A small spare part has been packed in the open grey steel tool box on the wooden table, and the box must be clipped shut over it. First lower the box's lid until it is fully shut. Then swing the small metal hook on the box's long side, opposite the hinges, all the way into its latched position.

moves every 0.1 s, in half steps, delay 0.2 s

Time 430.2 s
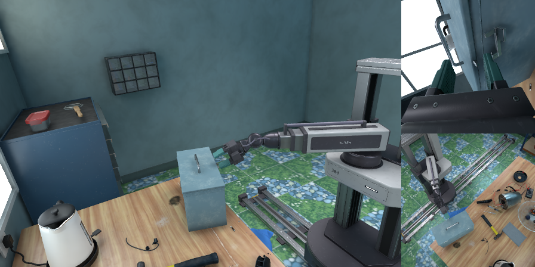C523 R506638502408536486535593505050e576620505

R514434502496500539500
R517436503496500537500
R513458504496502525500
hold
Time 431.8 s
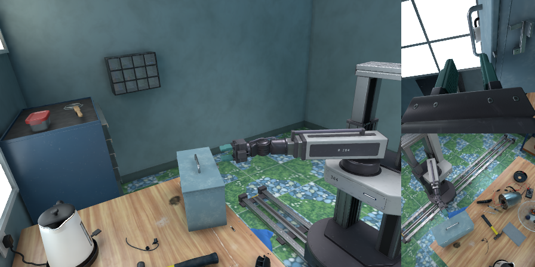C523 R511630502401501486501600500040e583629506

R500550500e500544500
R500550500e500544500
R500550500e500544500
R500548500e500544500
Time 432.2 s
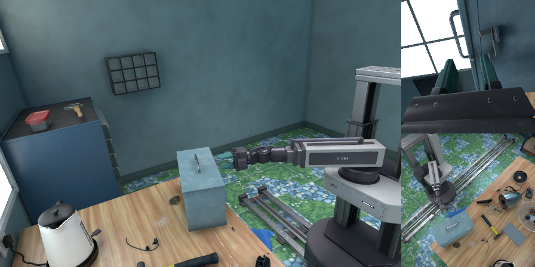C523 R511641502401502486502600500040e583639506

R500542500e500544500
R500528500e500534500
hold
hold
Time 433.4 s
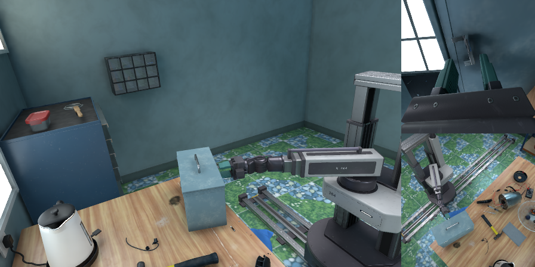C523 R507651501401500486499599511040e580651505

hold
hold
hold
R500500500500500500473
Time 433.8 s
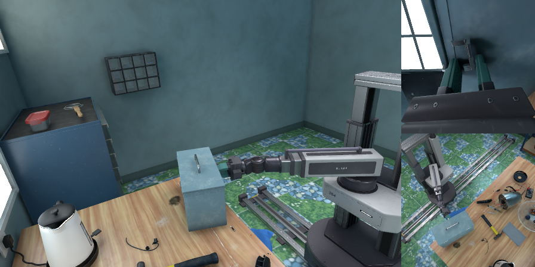C523 R504651501401500485498599516027e577651505

hold
hold
hold
R502498500517500503500
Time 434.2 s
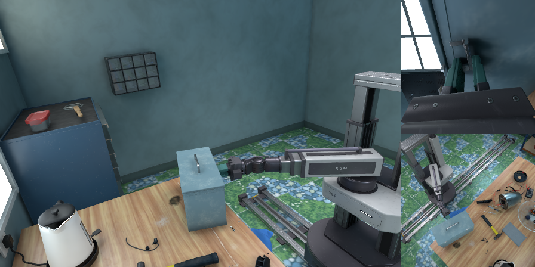C523 R504652501401501485498599517018e577651505

R502498500548500507500
R502498502575500510500
R500496502589500514500
R500496502596498515500
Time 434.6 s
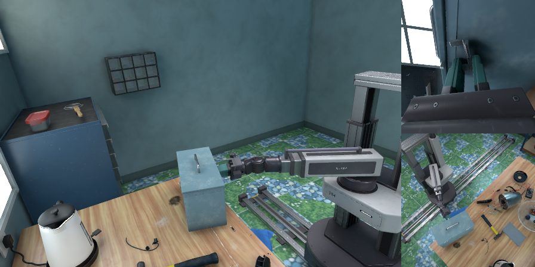C523 R504652501401501485495592539018e577651505

R500496500600498514500
R500496500593500513500
R502498500585498513500
R502498500569498511500
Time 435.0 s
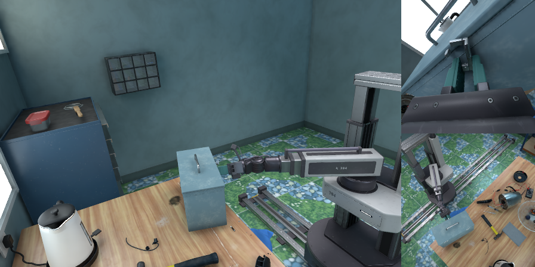C523 R504652502401501486488543589018e577651506

R500498498548498509500
R500498498529498505500
hold
R500500498507500503500
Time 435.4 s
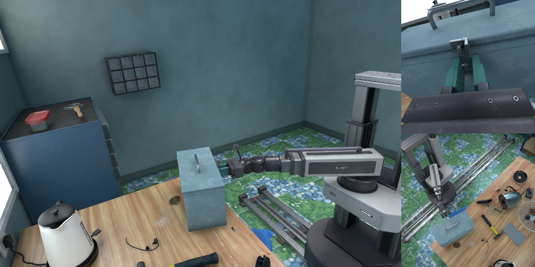C523 R504651502401501486486500599018e577651506

hold
hold
hold
R500498498504500501525
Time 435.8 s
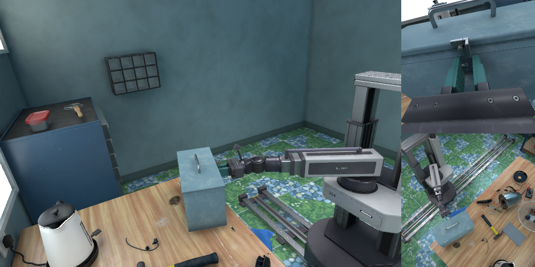C523 R504652502401500486486498599018e577651506

hold
hold
hold
hold
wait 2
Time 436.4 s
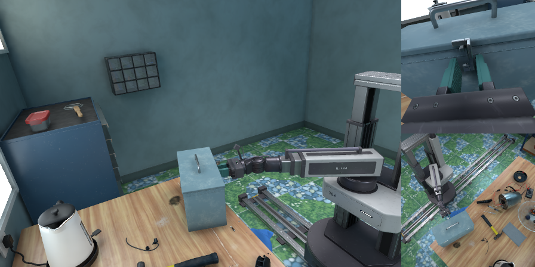C523 R504651501401500486486497599032e577651505

hold
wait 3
R502500502
R514500502500500500513
R533500505
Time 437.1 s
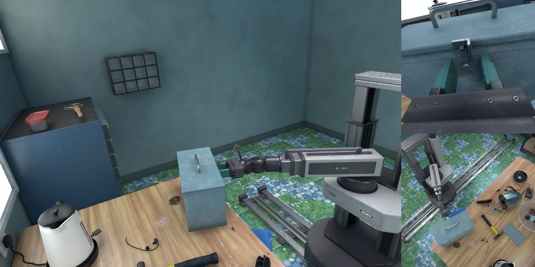C523 R504651502401500486486497599043e577651505

R539500494500492500500
R531500467500478500500
R524500448500466500500
R523500442500462500500
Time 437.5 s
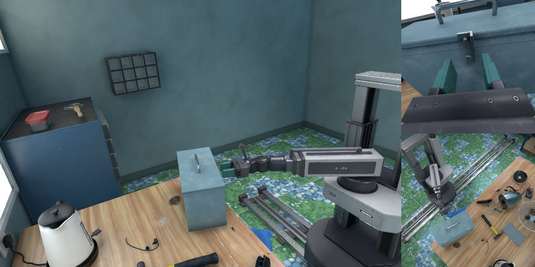C523 R511651500402500481481497598050e583651506

R525500441500462500500
R529500443500462500500
R534500444500460500500
R538500447500462500500
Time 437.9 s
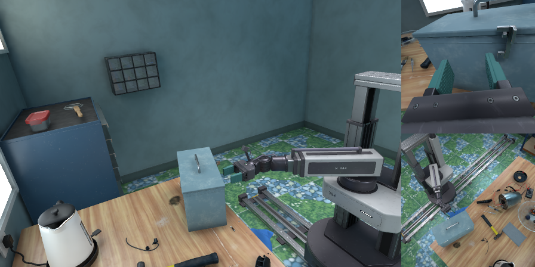C523 R516651488410500456456496590056e585651506

R540500449500462500500
R545500452500462500500
R537500464500468500500
R518500483
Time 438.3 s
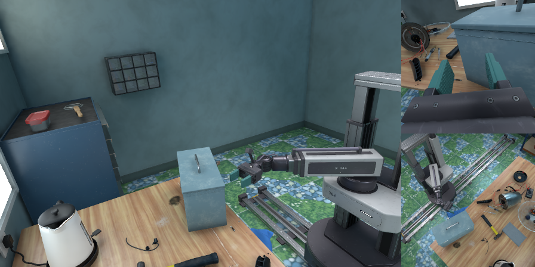C523 R525651477426500433433496574056e586651506

hold
hold
hold
hold
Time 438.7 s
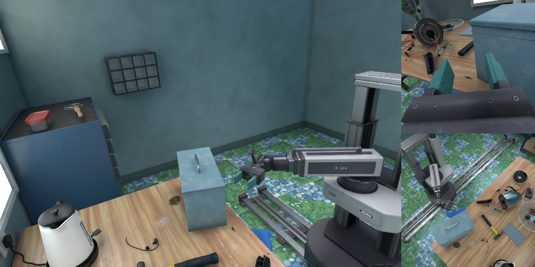C523 R528651474433500426426496567056e586651506

hold
hold
hold
hold
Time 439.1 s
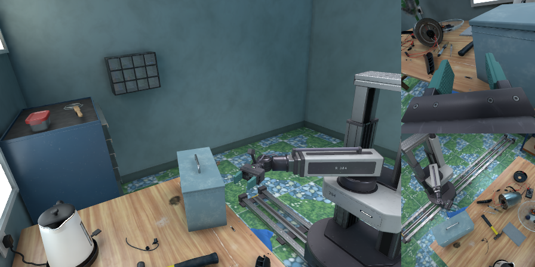C523 R528651474433500426426496567056e586651506

hold
hold
hold
hold
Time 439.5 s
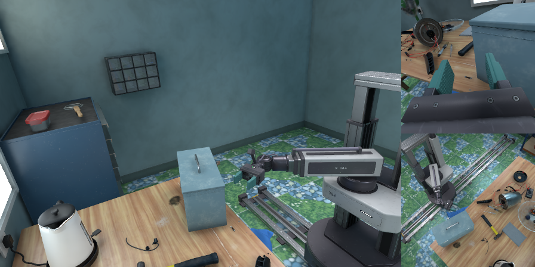C523 R528651474433500426426496567056e586651506

done
